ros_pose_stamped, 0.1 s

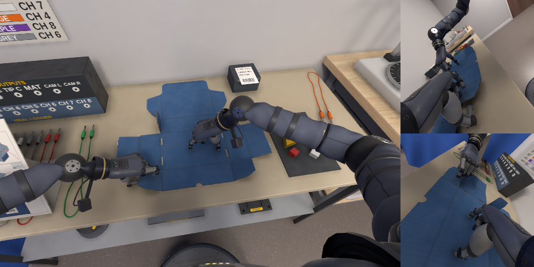R 488 -81 16, 1 0 -100, 19 98 1, 56, tips 15 -2 124, 15 94 126, 7 44 74, -10 40 66, -21 39 60. L 401 123 10, 5 -28 -96, -16 95 -29, 29, tips 16 -16 107, 16 -77 107, 6 -43 75, -10 -40 67, -22 -39 60. Camera 121 -10 616, 58 -9 -81, -15 -99 0
right_pose: {position: {x: 0.4880, y: -0.0814, z: 0.0162}, orientation: {x: 0.093, y: 0.996, z: 0.003, w: 0.003}}
right_gripper: {position: 0.0558}
right_thumb: {thumb_x: 0.0150, thumb_y: -0.0018, thumb_z: 0.1242}
right_index: {index_x: 0.0152, index_y: 0.0942, index_z: 0.1256}
right_middle: {middle_x: 0.0065, middle_y: 0.0439, middle_z: 0.0745}
right_ring: {ring_x: -0.0099, ring_y: 0.0401, ring_z: 0.0658}
right_little: {little_x: -0.0214, little_y: 0.0394, little_z: 0.0598}
left_pose: {position: {x: 0.4010, y: 0.1234, z: 0.0100}, orientation: {x: -0.082, y: 0.986, z: -0.144, w: 0.011}}
left_gripper: {position: 0.0290}
left_thumb: {thumb_x: 0.0161, thumb_y: -0.0164, thumb_z: 0.1067}
left_index: {index_x: 0.0161, index_y: -0.0773, index_z: 0.1075}
left_middle: {middle_x: 0.0060, middle_y: -0.0435, middle_z: 0.0747}
left_ring: {ring_x: -0.0098, ring_y: -0.0403, ring_z: 0.0666}
left_little: {little_x: -0.0217, little_y: -0.0391, little_z: 0.0599}

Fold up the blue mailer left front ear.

right_pose: {position: {x: 0.4873, y: -0.0836, z: 0.0107}, orientation: {x: 0.093, y: 0.996, z: -0.001, w: 0.001}}
right_gripper: {position: 0.0408}
right_thumb: {thumb_x: 0.0157, thumb_y: 0.0038, thumb_z: 0.1250}
right_index: {index_x: 0.0159, index_y: 0.0892, index_z: 0.1265}
right_middle: {middle_x: 0.0066, middle_y: 0.0439, middle_z: 0.0746}
right_ring: {ring_x: -0.0099, ring_y: 0.0400, ring_z: 0.0654}
right_little: {little_x: -0.0212, little_y: 0.0395, little_z: 0.0598}
left_pose: {position: {x: 0.4019, y: 0.1032, z: 0.0118}, orientation: {x: -0.082, y: 0.987, z: -0.140, w: 0.010}}
left_thumb: {thumb_x: 0.0166, thumb_y: -0.0163, thumb_z: 0.1068}
left_index: {index_x: 0.0160, index_y: -0.0774, index_z: 0.1075}
left_middle: {middle_x: 0.0060, middle_y: -0.0435, middle_z: 0.0748}
left_ring: {ring_x: -0.0098, ring_y: -0.0404, ring_z: 0.0667}
left_little: {little_x: -0.0215, little_y: -0.0391, little_z: 0.0599}
